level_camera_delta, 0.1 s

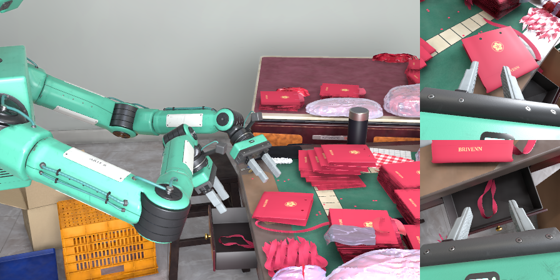R 20 765 1377, 52 85 -5, -11 1 -99, 63. L 155 723 1449, 53 53 -66, -78 1 -62, 39. Camera 1549, -1 39 92, 100 2 0

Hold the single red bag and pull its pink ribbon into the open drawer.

R489459499499500499512 L494476527500500500533
